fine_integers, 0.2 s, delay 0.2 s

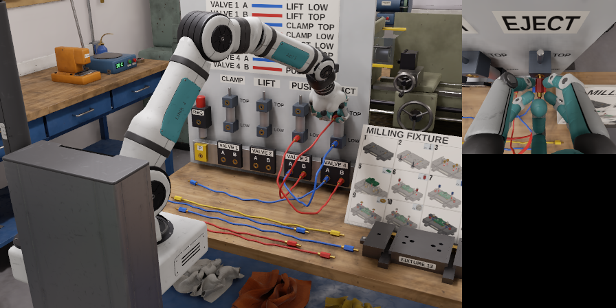R 788 -191 281, 63 0 -78, -62 -59 -51, 26, tips 0 -24 146, 23 -7 147, 9 15 144, 12 -17 93, -16 -5 144. Base. Camera -719 -664 799, 81 45 -38, 47 -88 -3
78792,-19071,28120,-24144,12205,-8553,2606,0,-2429,14617,2305,-727,14659,937,1516,14438,1228,-1701,9332,-1554,-519,14374,0,0,0

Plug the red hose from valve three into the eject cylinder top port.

78824,-19076,28077,-24149,12205,-8547,2404,0,-2451,14626,2247,-697,14687,854,1134,14629,1204,-1674,9395,-1400,-470,14603,0,0,0
